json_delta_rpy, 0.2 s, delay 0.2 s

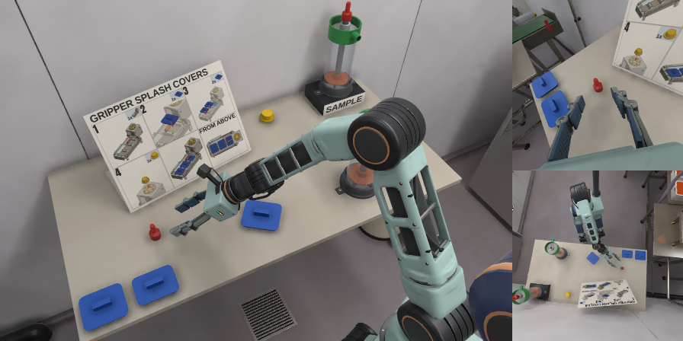R 633 121 93, 58 48 -65, 64 -77 0, 62. Camera 55 435 999, 46 -47 -76, -73 -68 -1

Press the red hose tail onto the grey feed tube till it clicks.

{"arm": {"position": {"x": 18.2, "y": 15.3, "z": -20.8}}}
